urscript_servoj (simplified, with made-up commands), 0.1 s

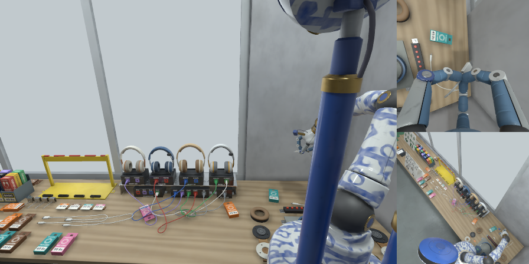R joints 60 34 56 99 -14 38 27, 601 -91 301, 42 23 -88, 79 -56 24, 1, tips 0 -10 132, 5 3 131, -8 5 133. Torso joints 589. Base. Camera -436 368 784, 94 7 -33, 6 -100 -4
servoj([1.0401, 0.5939, 0.9757, 1.7336, -0.2445, 0.6614, 0.4770])
rq_move(254)
set_thumb([0.000, -0.010, 0.132])
set_index([0.005, 0.003, 0.131])
set_middle([-0.008, 0.005, 0.133])
set_torso([0.589])
set_base([0.000, 0.000, 0.0000])

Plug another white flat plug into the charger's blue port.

servoj([0.9439, 0.4031, 0.8727, 1.7523, -0.2307, 0.6398, 0.8555])
rq_move(255)
set_thumb([0.000, -0.005, 0.130])
set_index([0.000, 0.001, 0.128])
set_middle([-0.002, 0.001, 0.129])
set_base([0.000, 0.000, -0.0001])
